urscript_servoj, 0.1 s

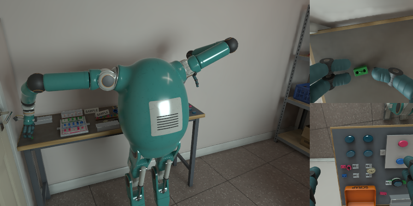R joints 72 127 -70 137 105 -69 -62, 251 -422 221, 0 -1 -100, 0 100 -1, 126, tips 0 -75 146, 12 74 147, -12 74 147. L joints 6 94 -30 79 -86 54 -22, 289 685 15, 0 13 -99, 98 -22 -3, 28, tips 0 23 129, 12 -22 131, -12 -22 131. Torso joints 470. Base. Camera -1089 453 722, 85 -37 -38, -40 -92 1
servoj([1.2582, 2.2176, -1.2299, 2.3964, 1.8375, -1.2080, -1.0771]) # right
rq_move(0) # right
set_thumb([0.000, -0.075, 0.146]) # right
set_index([0.012, 0.074, 0.147]) # right
set_middle([-0.012, 0.074, 0.147]) # right
servoj([0.1065, 1.6449, -0.5319, 1.3735, -1.5069, 0.9472, -0.3820]) # left
rq_move(197) # left
set_thumb([0.000, 0.023, 0.129]) # left
set_index([0.012, -0.022, 0.131]) # left
set_middle([-0.012, -0.022, 0.131]) # left
set_torso([0.470])
set_base([0.000, 0.000, 0.0000])

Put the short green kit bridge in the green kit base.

servoj([0.1087, 1.6338, -0.5368, 1.3676, -1.5149, 0.9441, -0.3739]) # left
set_index([0.012, -0.023, 0.131]) # left
set_base([0.000, 0.000, -0.0001])
